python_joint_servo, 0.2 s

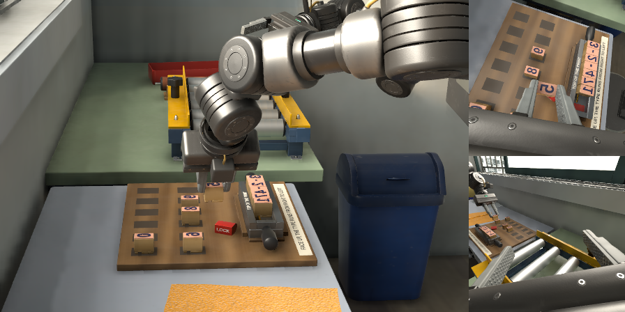R joints 16 52 15 127 -55 4 -119, 515 -302 219, 67 73 -13, 73 -62 30, 110. L joints 110 47 -123 95 -34 28 -109, 589 242 87, 13 -60 -79, -98 -21 0, 29. Torso joints 580. Base. Camera 515 1311 512, 4 -94 -33, -100 -5 2
right.servo_j([0.272, 0.913, 0.261, 2.214, -0.966, 0.065, -2.083])
right.gripper.move(0.110)
left.servo_j([1.914, 0.817, -2.149, 1.662, -0.592, 0.491, -1.898])
left.gripper.move(0.029)
torso.move(0.580)
base.move(0.000, 0.000, 0.000)

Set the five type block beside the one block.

right.servo_j([0.273, 0.914, 0.261, 2.214, -0.966, 0.064, -2.082])
left.servo_j([1.931, 0.894, -2.129, 1.854, -0.617, 0.407, -1.881])
left.gripper.move(0.019)
